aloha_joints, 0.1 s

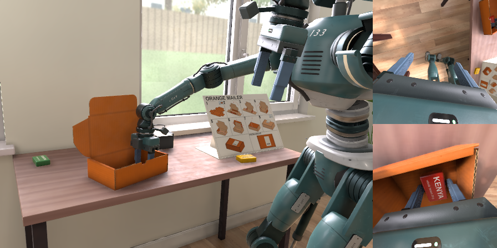R joints 73 19 -108 43 -83 60 -17, 594 -208 22, 3 3 -100, -67 74 0, 58. L joints 118 78 -94 130 109 -91 54, 338 269 369, 14 -17 -98, -1 -99 17, 102. Torso joints 421. Base. Camera 570 842 410, -12 -97 -20, -99 12 4
[2.054, 1.362, -1.638, 2.271, 1.901, -1.592, 0.949, 0.93, 1.281, 0.323, -1.880, 0.742, -1.452, 1.056, -0.305, 0.53, 0.421, 0.000, 0.000, 0.000]

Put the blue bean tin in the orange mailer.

[2.055, 1.363, -1.638, 2.272, 1.901, -1.592, 0.949, 0.93, 1.315, 0.352, -1.883, 0.805, -1.458, 1.073, -0.274, 0.53, 0.421, 0.000, 0.000, 0.000]
